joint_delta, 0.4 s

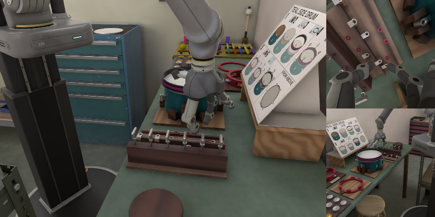R joints -8 52 12 92 -21 42 -76, 625 190 89, 0 6 -100, 2 100 6, 34, tips 0 -30 176, 30 124 158, 0 27 178, -30 125 157. Torso joints 891. Base. Camera 954 -342 468, -59 65 -47, 75 66 -2

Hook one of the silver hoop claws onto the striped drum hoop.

R523533522474467503407501t500500500i500501499m500501500r500500500 B500500500
